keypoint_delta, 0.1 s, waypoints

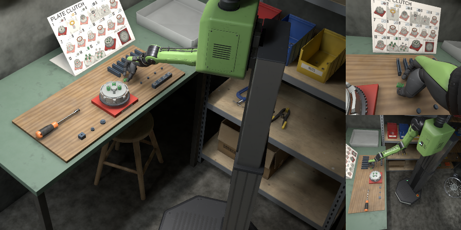R -165 1424 1759, -37 91 -17, -40 0 91, 16, tips 15 25 125, 16 69 126, 6 44 74, -10 41 66. Base. Camera 2317, 3 69 73, 100 -4 0

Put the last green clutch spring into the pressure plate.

R501515501500498494496498502t500500500i500500500m500500500r500500499
